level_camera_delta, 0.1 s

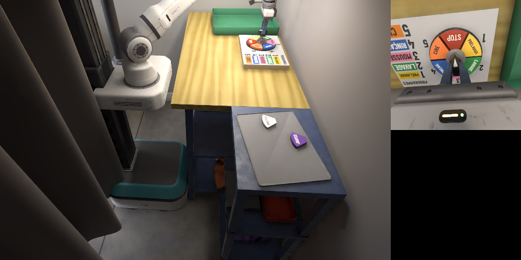R 367 553 1287, 0 100 0, 6 0 100, 15. Base. Camera 1517, 0 72 70, 100 0 0

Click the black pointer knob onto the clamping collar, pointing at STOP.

R500502499500500500485
